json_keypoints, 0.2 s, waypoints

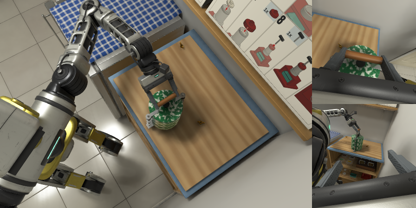R 179 -270 313, 41 90 -14, 87 -33 37, 110. L 372 309 232, 63 -44 -64, -57 -82 0, 79. Base. Camera 451 22 1055, -12 30 -95, 93 38 0
{"right": {"points": [130.5, -378.4, 330.5, 122.9, -248.6, 289.1, 235.7, -291.7, 337.3]}, "left": {"points": [296.8, 361.7, 308.5, 343.8, 268.2, 231.6, 400.7, 349.6, 231.5]}, "base": [0.0, 0.0, 0.000]}

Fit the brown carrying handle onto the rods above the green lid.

{"right": {"points": [130.6, -378.3, 330.6, 123.1, -248.4, 289.2, 235.8, -291.6, 337.4]}, "left": {"points": [296.9, 361.6, 306.6, 340.6, 263.5, 229.6, 403.9, 354.1, 229.5]}}
